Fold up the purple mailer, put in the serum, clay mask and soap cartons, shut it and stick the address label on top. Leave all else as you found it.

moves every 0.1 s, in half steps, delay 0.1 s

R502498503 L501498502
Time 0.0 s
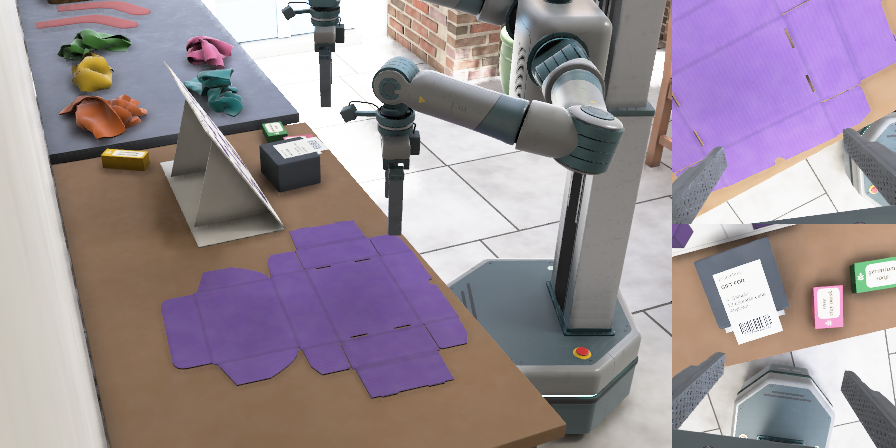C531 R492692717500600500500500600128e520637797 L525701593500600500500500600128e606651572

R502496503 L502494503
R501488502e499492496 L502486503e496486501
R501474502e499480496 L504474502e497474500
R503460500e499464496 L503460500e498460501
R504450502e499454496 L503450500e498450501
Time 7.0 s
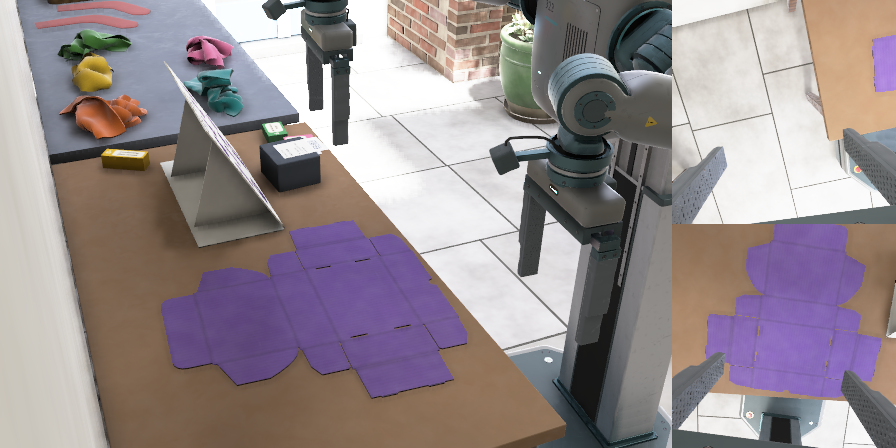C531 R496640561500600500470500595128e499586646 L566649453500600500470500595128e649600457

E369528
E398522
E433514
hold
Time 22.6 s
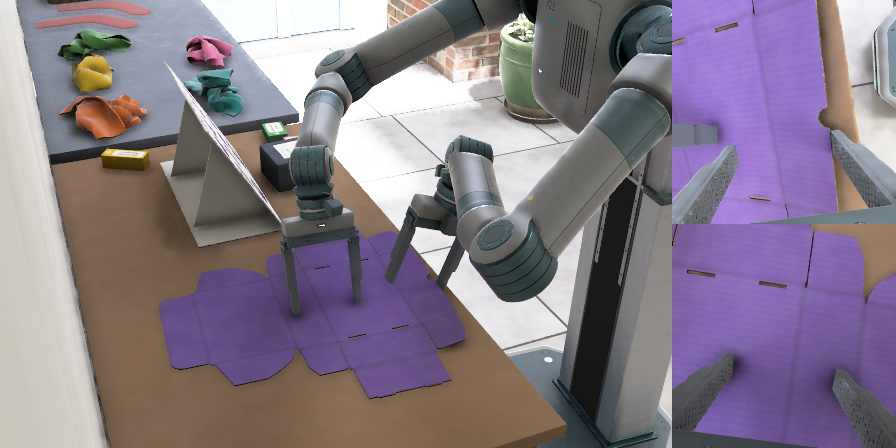C531 R494735566510594468405500469110e502662670 L535729577466593489589536528101e563663500

R508528504482500494500 L464464487506500480500
R508528504482500494500 L453474479507500472500
R508528504484500494500 L445482473511500472500
R508528504488500496500 L431494466515500474500
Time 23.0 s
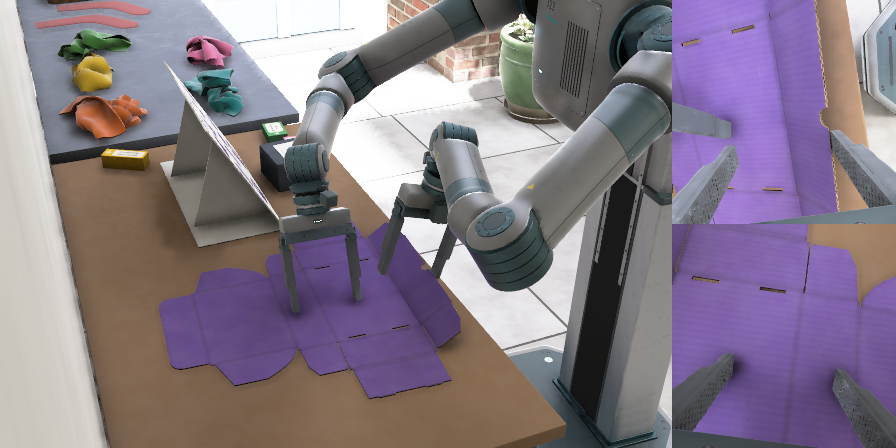C531 R494735567514588455405500469110e505666679 L530723575478597492593523529101e560655496

L423502464521500475500
L413508462524500479500
L413514466526500483500
L421520472522500491500
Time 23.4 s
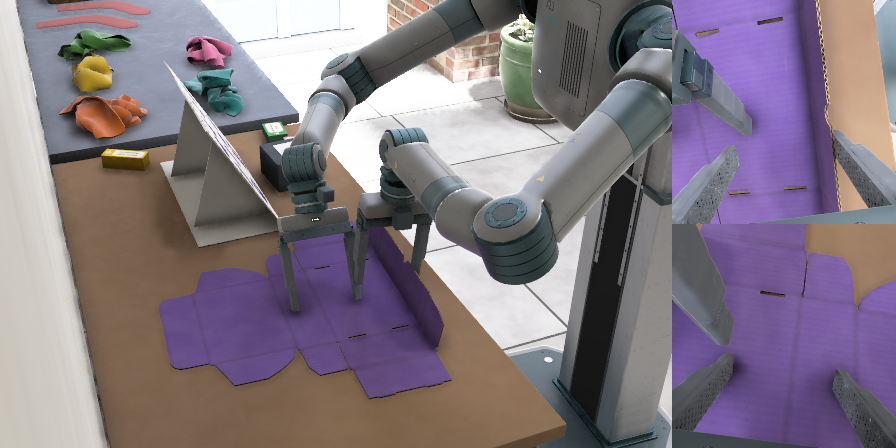C531 R494735567516586451405500469110e505667681 L520723570492600502595507530101e562651493

L431526476516500500500
L448532481
L460540485
L470548489
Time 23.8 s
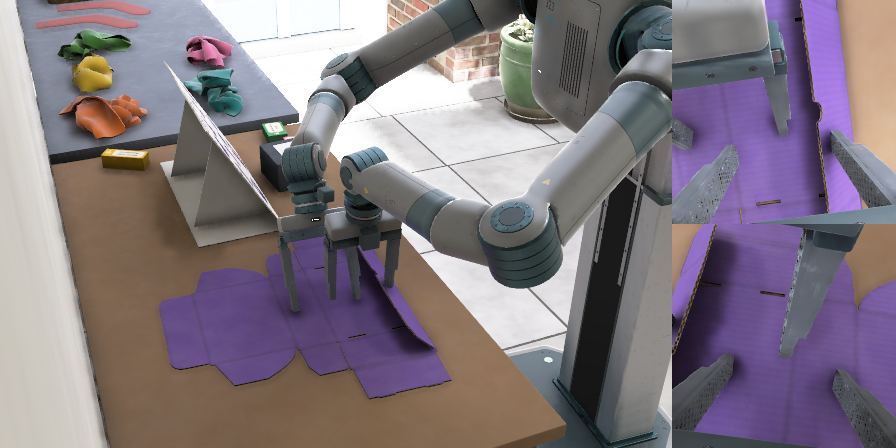C531 R494735567516586451405500469110e505667681 L509727567497599513595499531102e563652492

L472554489
L476552491498500508507
hold
hold
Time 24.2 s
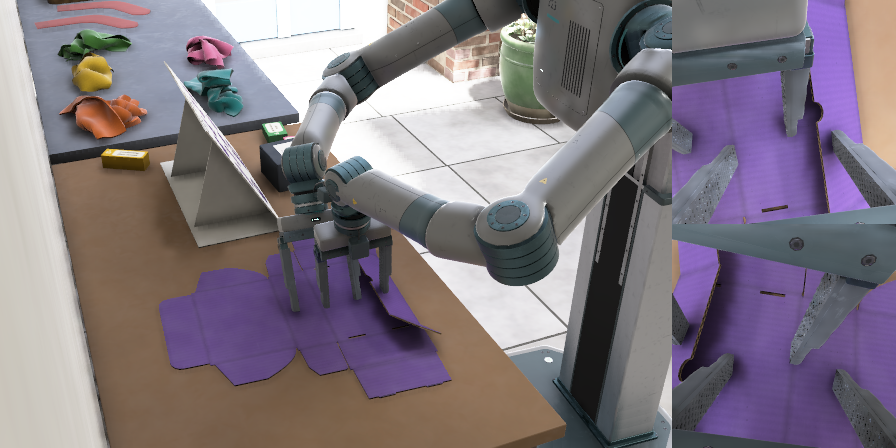C531 R494735567516586451405500469110e505667680 L507730566504599515595492530104e561653495

hold
hold
L486532492
hold
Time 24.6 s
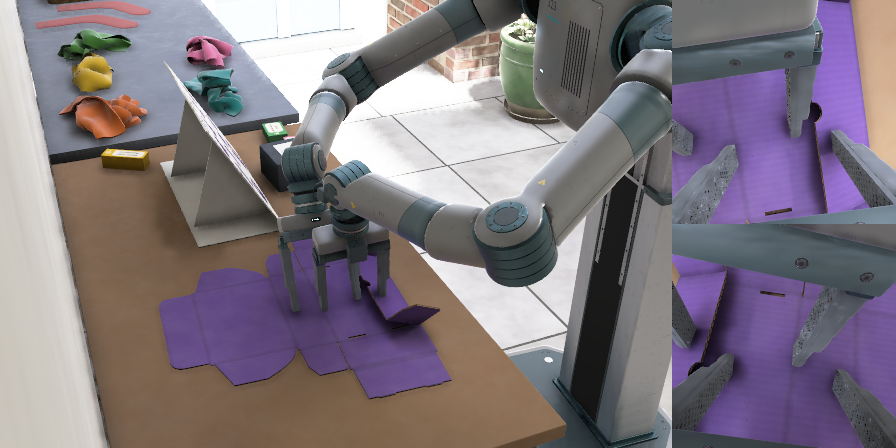C531 R494735567516586451405500469110e505667681 L506732566501599514595495530102e562654495

hold
hold
hold
hold
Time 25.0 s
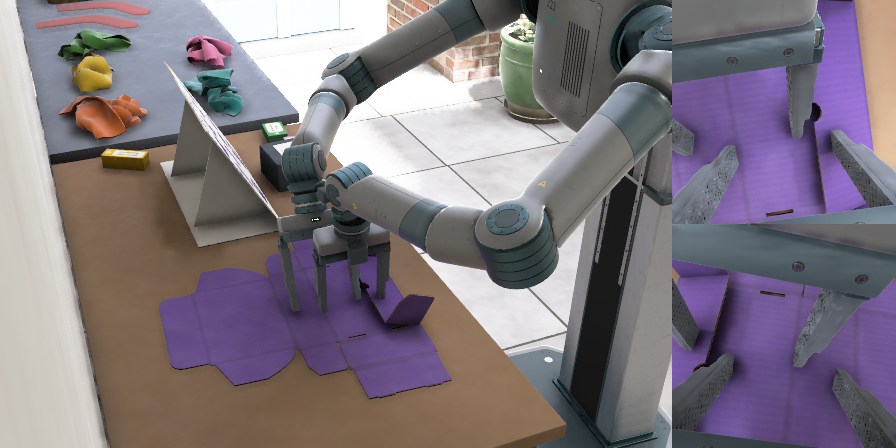C531 R494735567516586451405500469110e505667681 L506732566501599514595495530102e562654494

L492516496
L502490498
L516460504498498510490
L544448513494500508500e507476478
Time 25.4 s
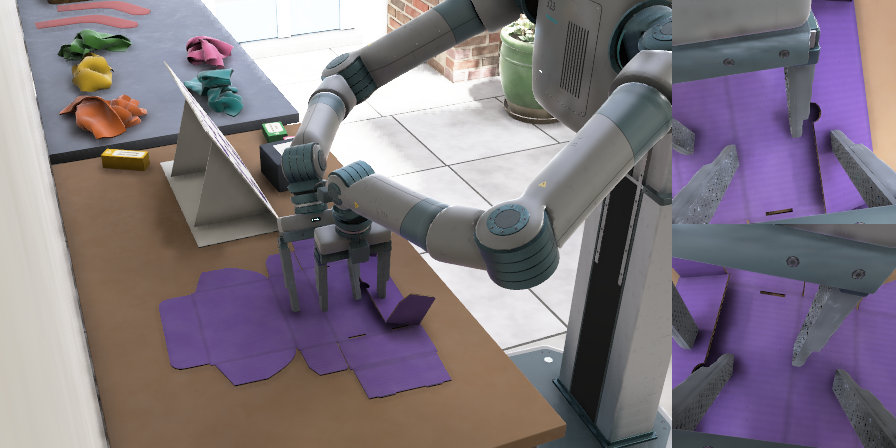C531 R494735567516586451405500469110e505667681 L506731566498599514595497530101e562654494

L575450522492500500460e502478486
L595474530488500498463e498490496
L599492530486500496472
L593506530484500494500
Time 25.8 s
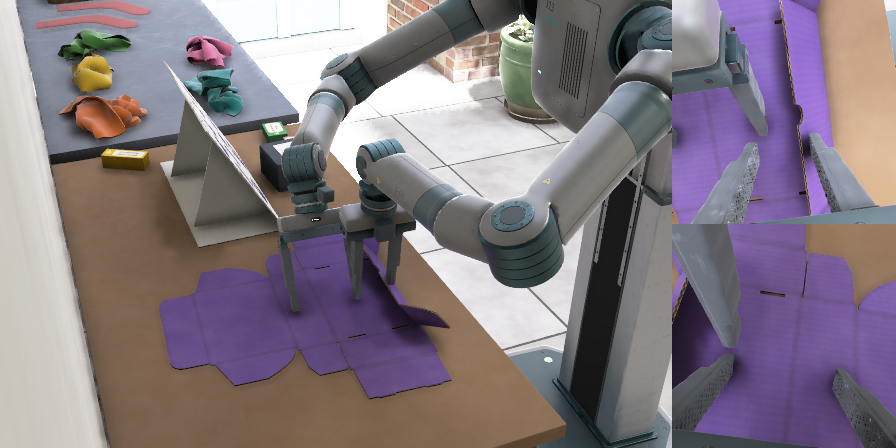C531 R494735567516586451405500469110e505667681 L520724570497600507595501530035e563651491

L577512524486500492485
L548512517490500494500
L524508507
hold
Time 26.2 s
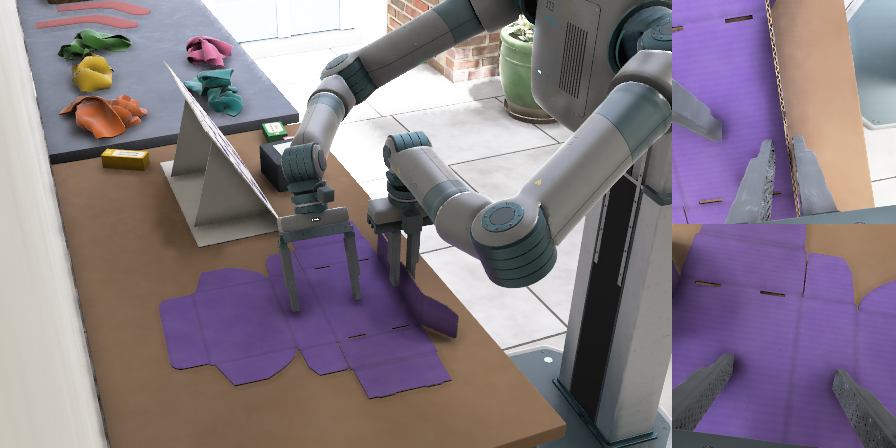C531 R494735567516586451405500469110e505667681 L530726573499600500595500530020e561653494

hold
L502500500500500500480
hold
hold
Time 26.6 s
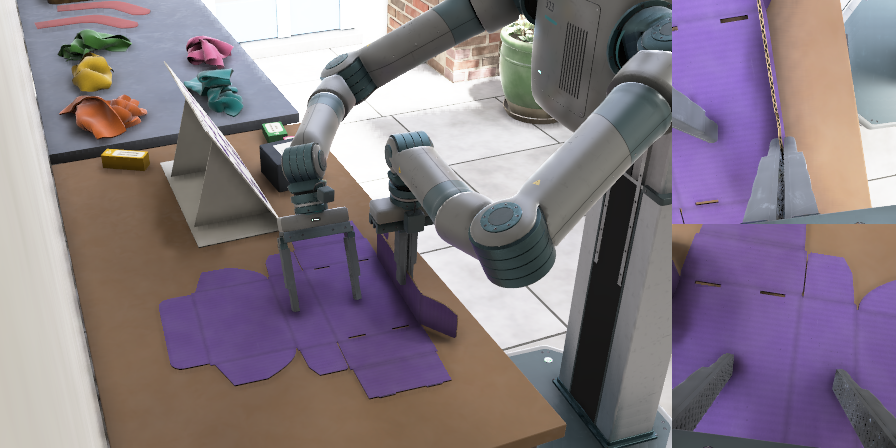C531 R494735567516586451405500469110e505667681 L530726573500600500595500530002e561654495

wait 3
L498502498
hold
hold
R508486504e492486500
R508442504e480464504
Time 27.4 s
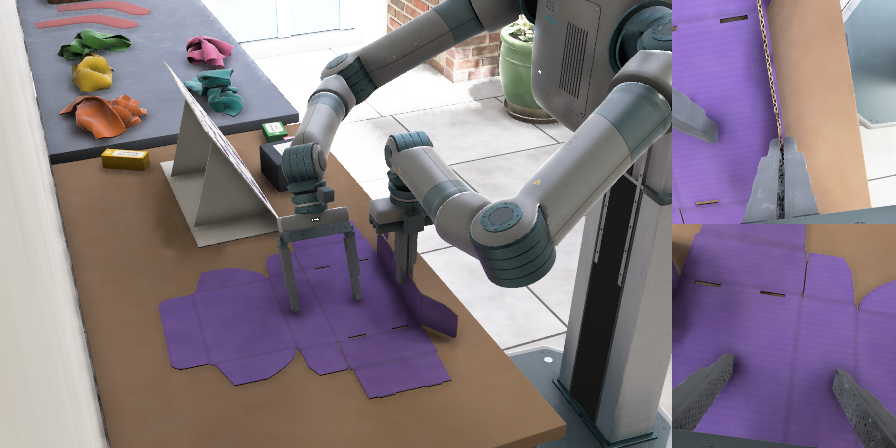C531 R494735567516586451405500469110e505667681 L530726573500600500595500530002e561654495

R508396502
R506368506502500502486
R523384529508500504500
R539410555514500506465
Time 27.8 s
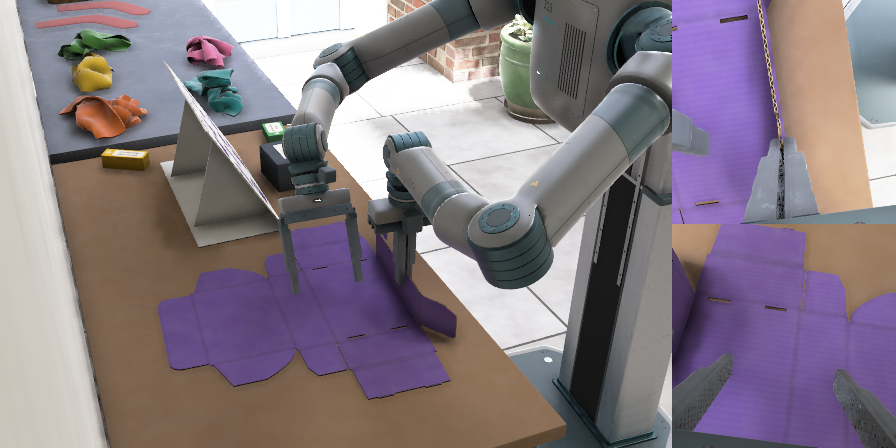C531 R495719567515587453405500470097e500657684 L530726573500600500595500530002e561653495

R560448583522500507500
R570476600528500507480
R579494612530498507500
R579500616532498509480
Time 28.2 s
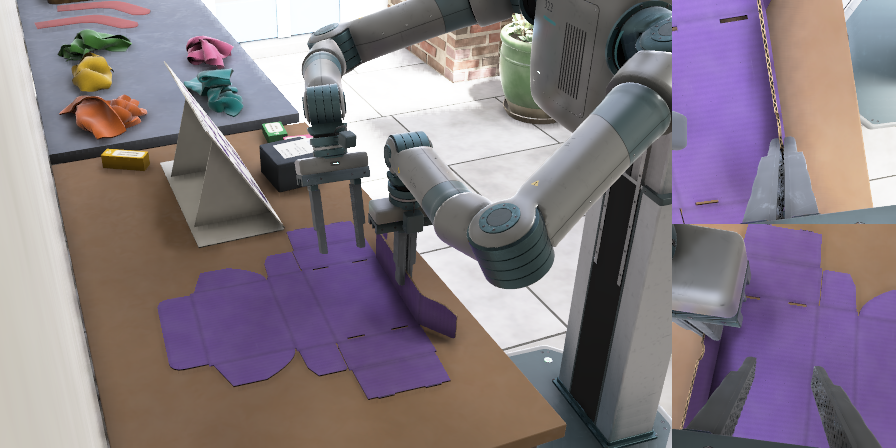C531 R503710579511592462405499470055e498652689 L530726573500600500595500530002e561653494

R579502616532498509500
R581502616532500509480
R579500616532500507500e496476518
R579504614532500507486e498484512
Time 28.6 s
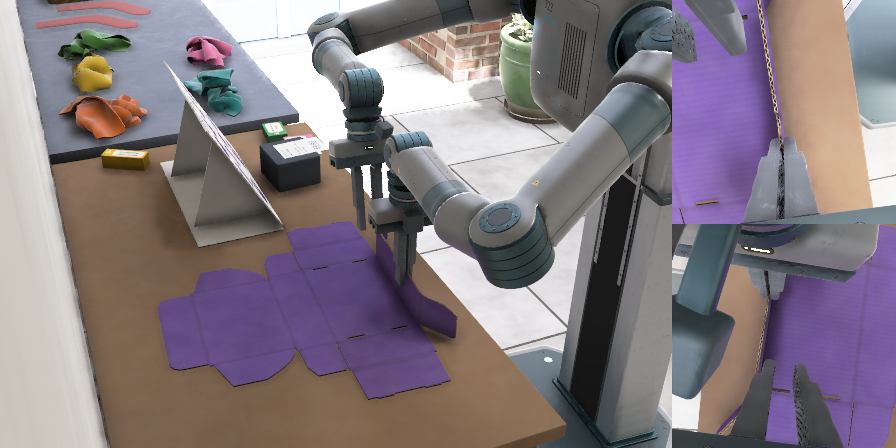C531 R516710598505598479405499470014e498649696 L530726573500600500595500530002e561653494

R573524604530500507500
R564550590526500505500
R541584559518500504500
R517602534
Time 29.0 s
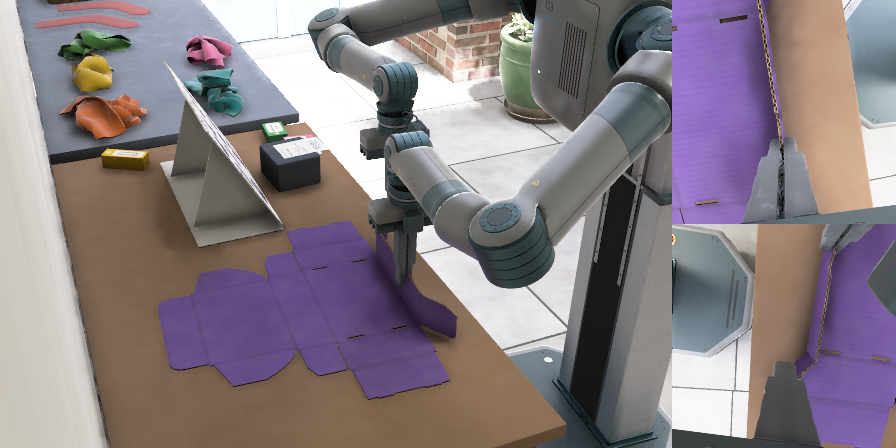C531 R528713616500600495405499470000e499648698 L530726573500600500595500530002e561653495

R475582525
R439544529502500500525
R423512524
R428500510500500500540
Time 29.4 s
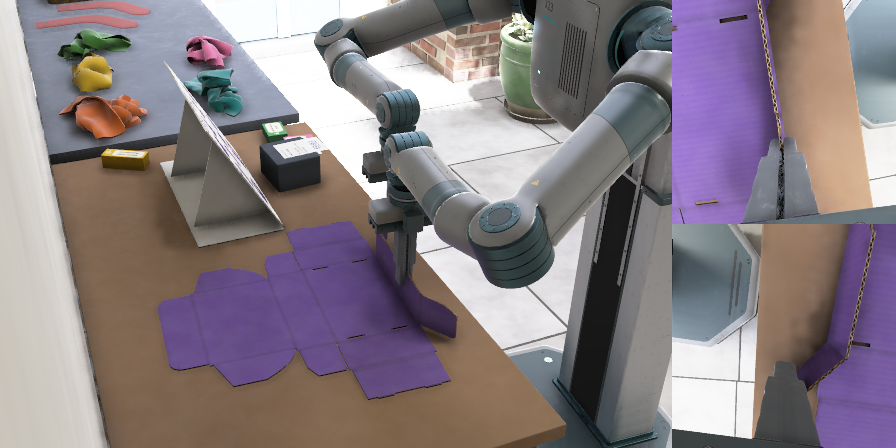C531 R527727622500600500405500470005e502654703 L530726573500600500595500530002e561653495

R448498483500500500530
R463498459500500502523
R482498434
R498498422500500502496
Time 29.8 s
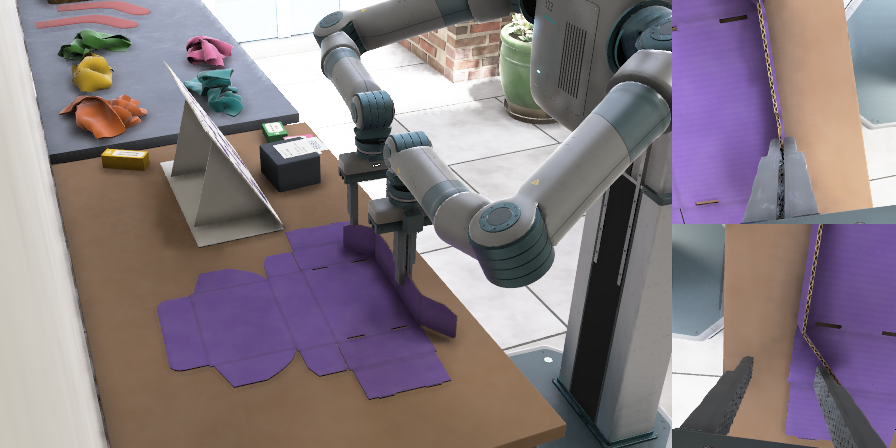C531 R515727620500600500405500470068e501652701 L530726573500600500595500531002e561653495

R514498416e486508412
R526498419500498500482
R532498431
R535500447498500500482
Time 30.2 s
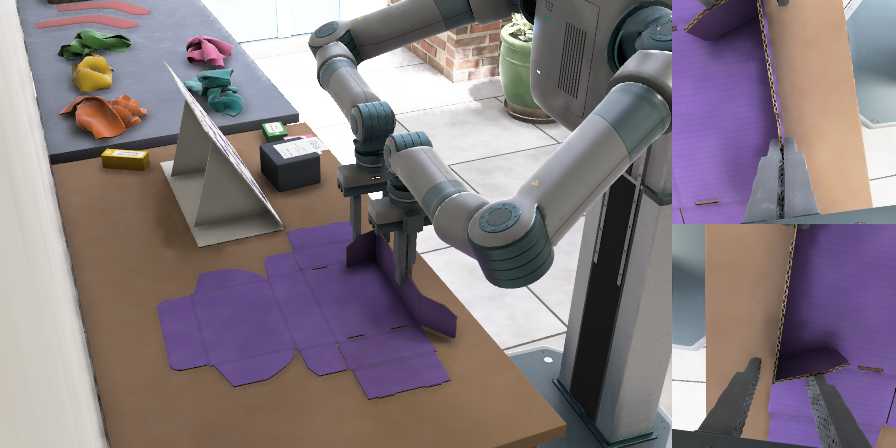C531 R516727607500600500405500470046e499653690 L530726573500600500595500530002e561653495

R527500469
R518500488
R510498498
hold
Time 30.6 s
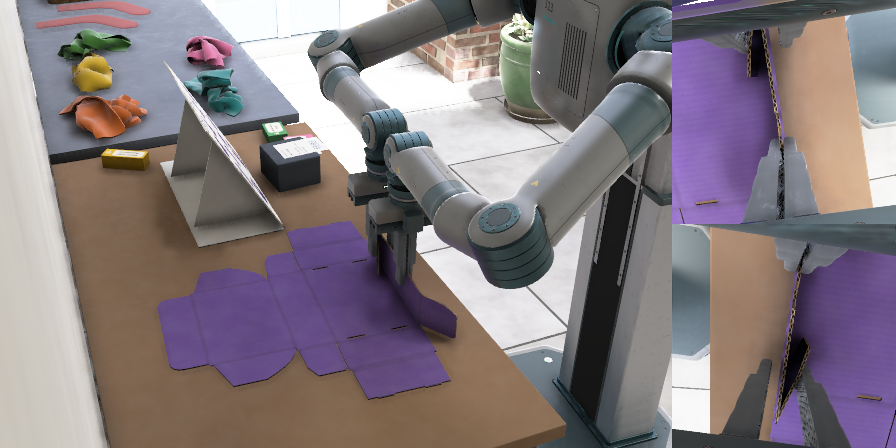C531 R521727600500600500405500470028e499655682 L530726573500600500595500530002e561653495

hold
R502498500500500500472
hold
hold
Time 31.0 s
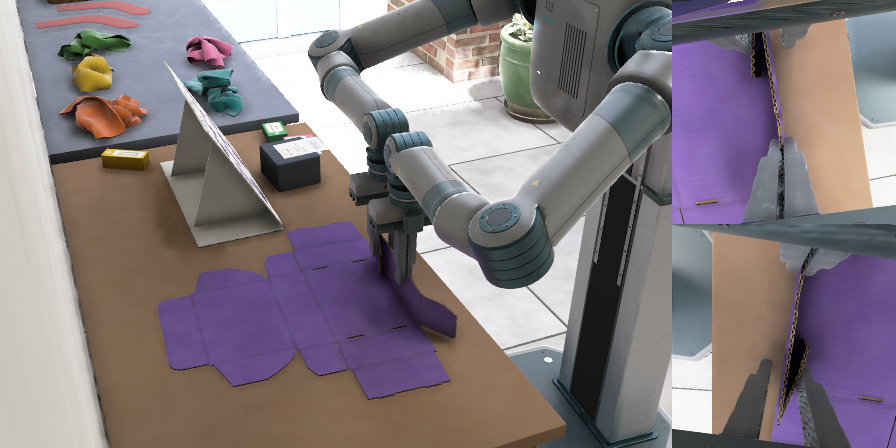C531 R521727600500600500405500470024e499655682 L530726573500600500595500530002e561653495

hold
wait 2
L500500500500498500517
hold
L500498500
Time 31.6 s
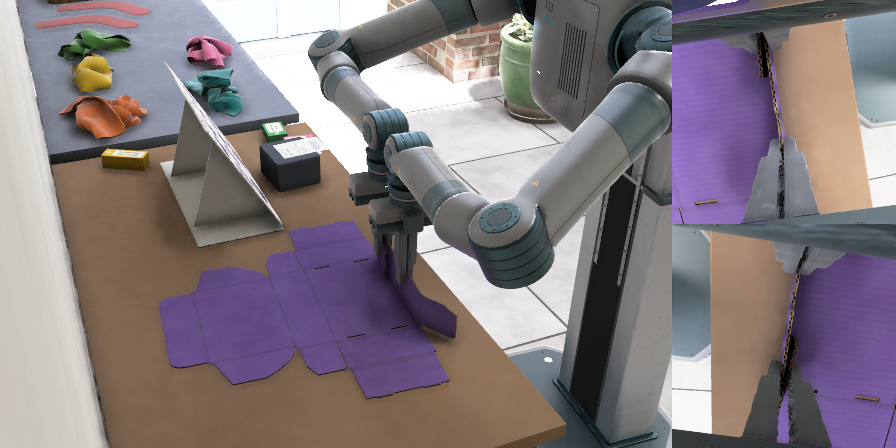C531 R521727600500600500404500471009e499655682 L530726573500600500595500530010e561653495

L502490500
L502452500
L508414494500500500494
L529404473
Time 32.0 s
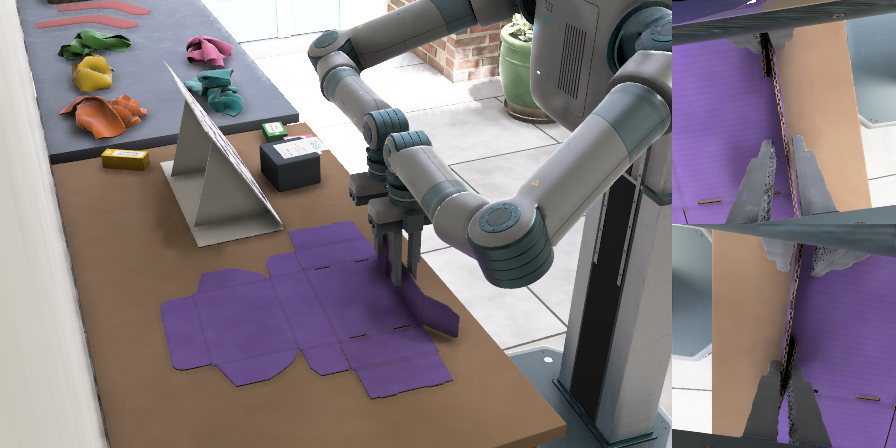C531 R521727600500600500405500470009e499655682 L530722573500600500595500531019e560650494

L561424447500502500490
L584458424
L594484412500502500494
L590518416
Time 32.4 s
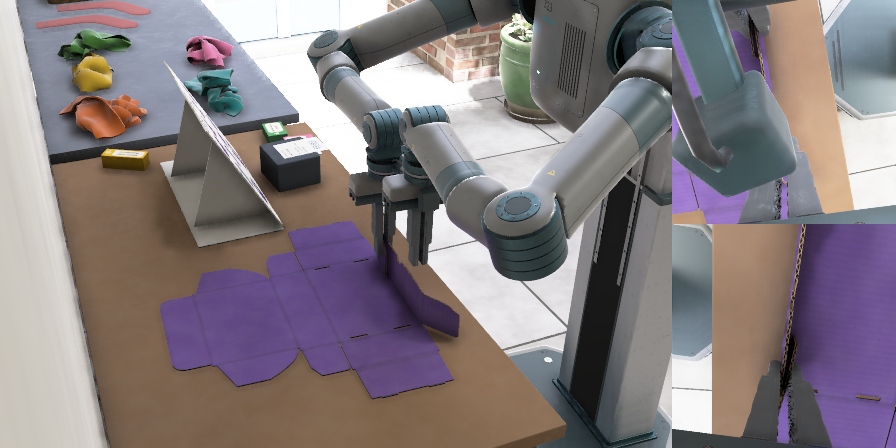C531 R521727600500600500405500470009e499655682 L540710564499600500595500530000e570644482

L580548426
L555584453
L525602471
L489582464
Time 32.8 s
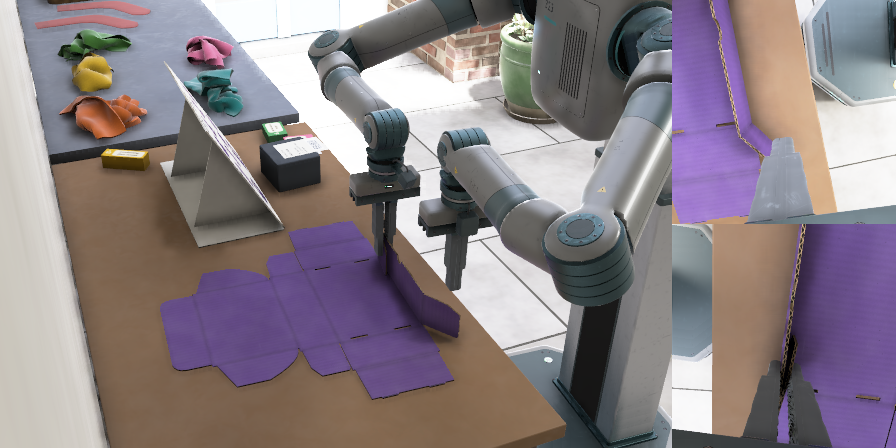C531 R522727600500600500405500470009e499655682 L552719552500600501596500530000e585649474

L465544443498500500525e528492483
L450512437
L447500453500500500540
L446498485
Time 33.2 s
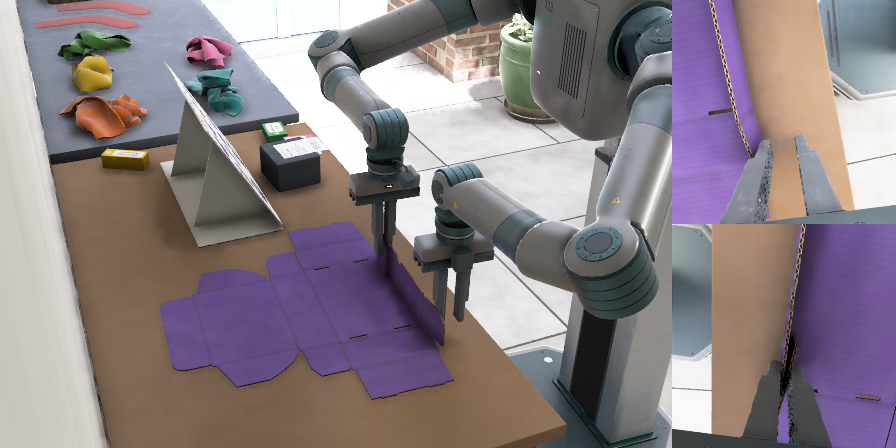C531 R521727600500600500405500470009e499655682 L547728544500600500596500529025e589648472

L444496513500500500515
L447496543
L454498565498500502496
L464498577
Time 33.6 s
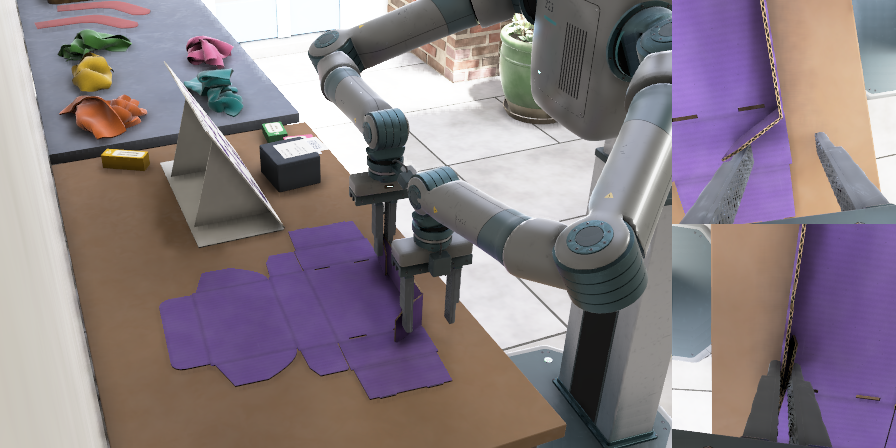C531 R521727600500600500404500471009e499655682 L538728544501600501596499529068e584648474

L476498583500500502478
L488498574
L498498564500500500460
L505498542
